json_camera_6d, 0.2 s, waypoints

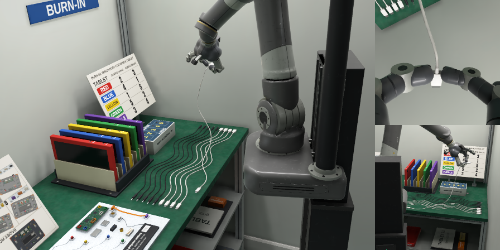R 94 -258 1726, 6 43 90, -72 -61 33, 8, tips 0 -17 159, 30 95 176, 0 14 161, -30 95 176. Base. Camera 854, -6 -91 -41
{"arm": {"position": [0.094, -0.258, 1.726], "rotation": [-0.689, 0.671, -0.275, -0.723, -0.607, 0.331], "gripper": 0.008, "thumb": [0.000, -0.017, 0.159], "index": [0.030, 0.095, 0.176], "middle": [0.000, 0.014, 0.161], "ring": [-0.030, 0.095, 0.176]}, "base": [0.000, 0.000, 0.000]}

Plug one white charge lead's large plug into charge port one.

{"arm": {"position": [0.038, -0.227, 1.722], "rotation": [-0.754, 0.581, -0.306, -0.654, -0.705, 0.274], "gripper": 0.000, "thumb": [0.000, -0.002, 0.149], "index": [0.030, 0.095, 0.176], "middle": [0.000, -0.008, 0.147], "ring": [-0.030, 0.095, 0.176]}, "base": [0.000, 0.000, 0.000]}
